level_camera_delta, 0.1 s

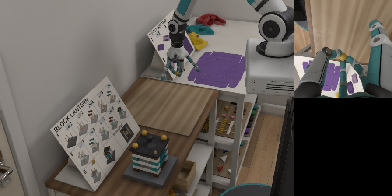R 110 913 1665, 0 100 1, -39 -1 92, 18, tips 0 -18 147, 96 -31 141, 10 13 147, -10 14 147, -99 -32 140. Base. Camera 1074, -3 54 84, 100 5 0

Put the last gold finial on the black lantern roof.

R488494445499500500485t500504498i502499499m498497499r503496498l501500500 B500500500
